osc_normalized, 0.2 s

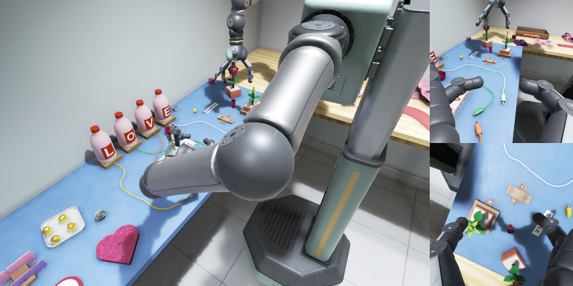R 437 -115 978, -16 24 -96, 89 46 -3, 95, tips 0 -59 146, 23 102 129, 0 53 147, -23 102 129. L 351 319 993, 13 -98 -14, -99 -14 0, 46, tips 0 33 129, 23 -96 135, 0 -31 131, -23 -103 129. Base. Camera -28 801 1492, 42 -63 -65, -85 -52 -4

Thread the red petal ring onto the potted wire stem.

[0.155, 0.207, -0.071, 0.222, 0.076, -0.323, -0.27, 0.000, 0.025, -0.002, 0.000, 0.000, 0.000, 0.000, -0.041, 0.000, 0.000, 0.000, 0.000, 0.002, -0.001, -0.001, 0.000, 0.000, 0.000, 0.26, 0.000, 0.000, 0.000, 0.000, 0.000, 0.000, 0.000, 0.000, 0.000, 0.000, 0.000, 0.000, 0.000, 0.000, 0.000]
